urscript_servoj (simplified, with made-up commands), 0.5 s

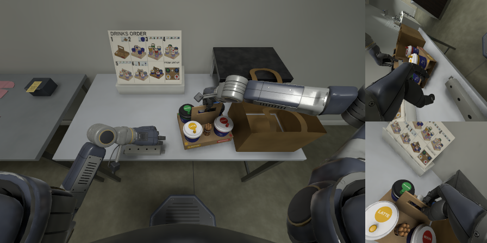R joints 41 89 -104 101 53 -54 62, 529 -116 213, -1 0 -100, 97 23 0, 0, tips 15 42 124, 23 55 125, 7 54 125, -10 40 59, -21 40 53. L joints 94 29 -103 118 57 -73 -78, 389 133 145, 43 0 -90, 0 100 0, 46, tips 15 -16 124, 24 -77 126, 6 -77 125, -10 -40 66, -21 -39 60. Torso joints 671. Base. Head 0 56. Camera 107 -1 720, 56 0 -83, 0 -100 0
right: servoj([0.7142, 1.5578, -1.8167, 1.7676, 0.9317, -0.9481, 1.0817])
right: rq_move(255)
right: set_thumb([0.015, 0.042, 0.124])
right: set_index([0.023, 0.055, 0.125])
right: set_middle([0.007, 0.054, 0.125])
right: set_ring([-0.010, 0.040, 0.059])
right: set_little([-0.021, 0.040, 0.053])
left: servoj([1.6424, 0.5068, -1.8058, 2.0519, 0.9950, -1.2671, -1.3561])
left: rq_move(133)
left: set_thumb([0.015, -0.016, 0.124])
left: set_index([0.024, -0.077, 0.126])
left: set_middle([0.006, -0.077, 0.125])
left: set_ring([-0.010, -0.040, 0.066])
left: set_little([-0.021, -0.039, 0.060])
set_torso([0.671])
set_base([0.000, 0.000, 0.0000])
set_head([-0.0004, 0.9775])

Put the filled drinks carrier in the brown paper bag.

right: servoj([0.7368, 1.7297, -1.6550, 1.7969, 1.1766, -1.0410, 0.9887])
right: rq_move(254)
right: set_thumb([0.020, 0.076, 0.103])
right: set_index([0.020, 0.035, 0.116])
right: set_middle([0.004, 0.035, 0.114])
right: set_ring([-0.011, 0.042, 0.057])
right: set_little([-0.021, 0.041, 0.052])
left: servoj([1.6482, 0.5071, -1.8115, 2.0536, 0.9944, -1.2658, -1.3572])
set_base([0.000, 0.000, 0.0004])
